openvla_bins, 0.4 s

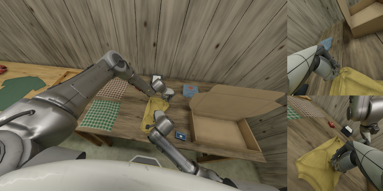R 91 186 695, 0 62 78, 2 -78 62, 0, tips 19 52 130, 26 62 136, 5 58 134, -12 54 132. L 210 40 828, 1 62 79, -95 25 -19, 6, tips 17 -38 133, 25 -58 137, 6 -62 136, -12 -62 132. Base. Head 9 52. Camera 734, 0 -62 -79

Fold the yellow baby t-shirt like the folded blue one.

128 128 128 128 128 128 0 128 128 128 128 128 128 128 128 128 128 128 128 130 136 133 128 131 133 47 128 130 128 128 126 127 128 125 127 128 125 128 128 128 128 128 128
